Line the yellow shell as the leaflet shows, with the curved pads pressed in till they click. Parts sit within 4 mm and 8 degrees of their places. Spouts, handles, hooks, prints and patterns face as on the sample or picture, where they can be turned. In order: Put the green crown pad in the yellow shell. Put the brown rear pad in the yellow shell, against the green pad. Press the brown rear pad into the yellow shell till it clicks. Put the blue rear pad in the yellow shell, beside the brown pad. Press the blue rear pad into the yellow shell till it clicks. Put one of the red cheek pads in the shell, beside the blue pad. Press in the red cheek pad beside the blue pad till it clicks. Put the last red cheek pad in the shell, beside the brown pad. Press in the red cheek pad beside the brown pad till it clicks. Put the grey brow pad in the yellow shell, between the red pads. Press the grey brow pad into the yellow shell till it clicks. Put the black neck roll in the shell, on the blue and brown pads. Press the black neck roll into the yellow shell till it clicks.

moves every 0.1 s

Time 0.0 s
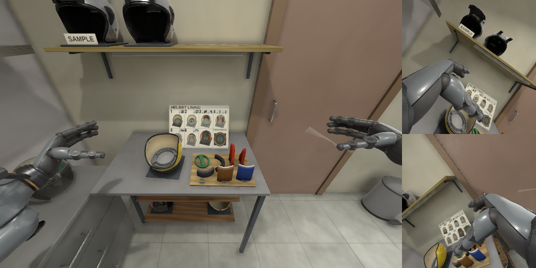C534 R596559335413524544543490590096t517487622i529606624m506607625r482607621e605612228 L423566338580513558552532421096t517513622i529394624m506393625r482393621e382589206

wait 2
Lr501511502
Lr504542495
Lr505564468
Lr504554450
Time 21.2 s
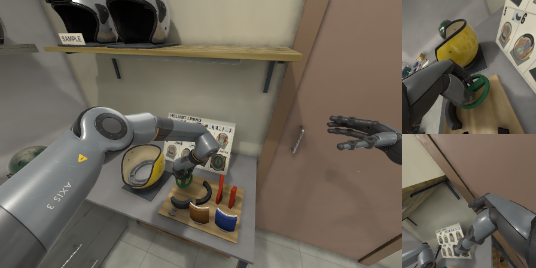C534 R596559335413524544543490590096t517487622i529606623m506607625r482607621e605612228 L481633363499600500599501486015t517468623i525436624m506437625r487458556e453541307

L491466502500502500500e491473495
L492472501500502500500
L495480501
L498490501499501501500
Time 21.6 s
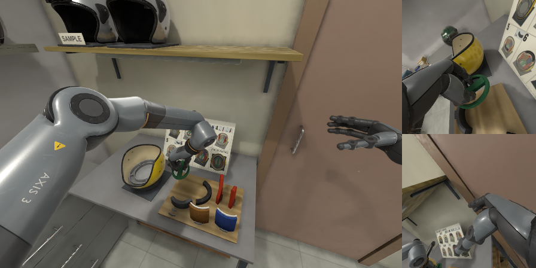C534 R596558335413524544543490590096t517487622i529606623m506607625r482607621e605612229 L478622364499600500599501484015t517468623i525436624m506438624r486457556e449532305

L499498500
L500501500500500500500
hold
L499499499
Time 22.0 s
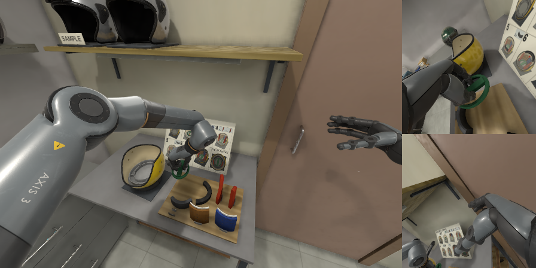C534 R596558335413524544543490590096t517487622i529606623m506607625r482607621e605612229 L478622364499600500599501484015t517468623i525436624m506438624r486457556e449532305

L498493500
L496486501500501500500
L491476502500503501500
L486468503500504501500
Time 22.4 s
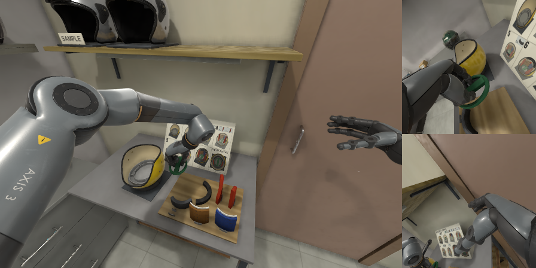C534 R596559335413524544543490590096t517487622i529606623m506607625r482607621e605612228 L475615364498600500598502481015t517468623i525436624m506438624r486457556e446528304

L480463504500505500500
L475463505500506500500
L468470506500506500500
L463478507500505500500
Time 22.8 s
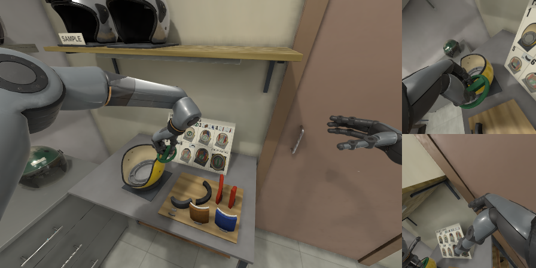C534 R596558335413524544543490590096t517487622i529606623m506607625r482607621e605612229 L463601367498600500596502473015t517468623i525436624m506438624r486457556e436518299

L458488509500504499500
L455496510500504499500
L454504510499504499500e474499491
L457511509499505499500
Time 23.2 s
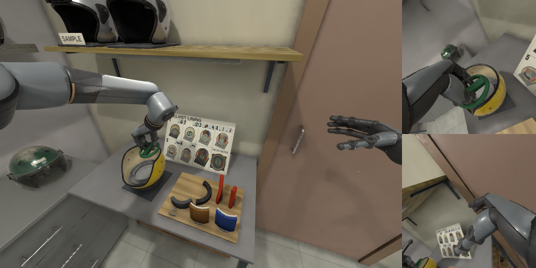C534 R596559335413524544543490590096t517487622i529606623m506607625r482607621e605612229 L444600371500600499594499467015t517468623i525436624m506438624r486457556e424516295

L465521507500505499500e475513497
L473529504501505500500e478518500
L483537502501505500500e488517503
L491541501500506501500
